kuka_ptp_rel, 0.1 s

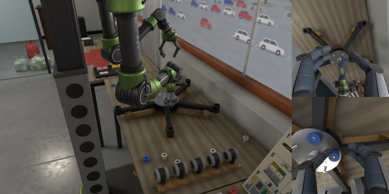R joints -42 -6 94 23 -54 143, 356 71 99, -1 0 -100, -33 -95 0, 41, tips 0 -31 146, 12 26 146, -12 27 146. L joints 21 -4 125 30 -92 138, 448 301 292, 0 0 -100, 86 -51 0, 47, tips 0 32 146, 12 -31 146, -12 -32 146. Torso joints 727. Base. Camera -81 -875 740, 26 82 -50, 95 -32 -3

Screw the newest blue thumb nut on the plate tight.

R: PTP_REL {A1 0.13, A2 -1.34, A3 1.26, A4 0.09, A5 0.03, A6 -0.19}
R: GRIP(36.4)
R: SET_thumb({thumb_x 0.0, thumb_y 2.2, thumb_z 0.6})
L: PTP_REL {A1 0.05, A2 -0.05, A3 0.07, A4 0.04, A5 -0.02, A6 -0.03}
